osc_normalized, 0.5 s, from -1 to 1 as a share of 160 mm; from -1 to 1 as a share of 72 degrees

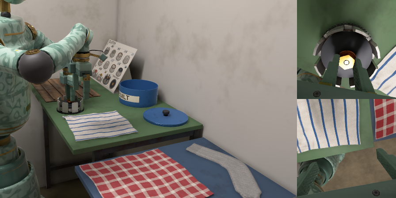R 406 -176 187, 0 0 -100, 43 -90 0, 110. L 322 107 63, 0 0 -100, 67 -75 0, 26. Base. Camera 540 -1266 537, 11 94 -32, 99 -9 7

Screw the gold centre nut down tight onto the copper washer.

[0.000, 0.000, 0.000, 0.000, 0.000, 0.000, -1.00, 0.000, 0.000, 0.000, 0.000, 0.000, 0.011, 0.30, 0.000, 0.000, 0.000]
